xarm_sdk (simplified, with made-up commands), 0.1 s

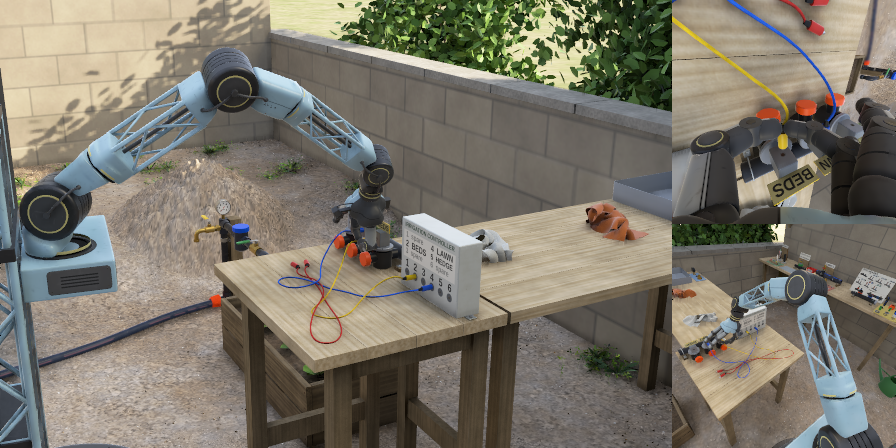R 842 93 87, 0 45 -89, -7 89 45, 2, tips 0 -15 158, 30 101 173, 0 10 160, -30 101 174. Camera 84 -1986 883, 30 90 -32, 95 -32 0
arm.set_servo_cartesian([841.6, 93.4, 87.1, 153.4, 1.9, -176.7])
arm.set_gripper_position(8)
arm.move_thumb(0.0, -14.9, 157.9)
arm.move_index(30.3, 100.8, 173.3)
arm.move_middle(0.0, 9.9, 160.4)
arm.move_ring(-30.3, 100.6, 173.6)

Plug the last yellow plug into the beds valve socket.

arm.set_servo_cartesian([847.2, 93.7, 87.4, 153.5, 1.9, -176.7])
arm.set_gripper_position(0)
arm.move_thumb(0.0, -11.2, 155.9)
arm.move_index(30.3, 101.0, 173.1)
arm.move_middle(0.0, 4.1, 157.3)
arm.move_ring(-30.3, 101.9, 172.8)
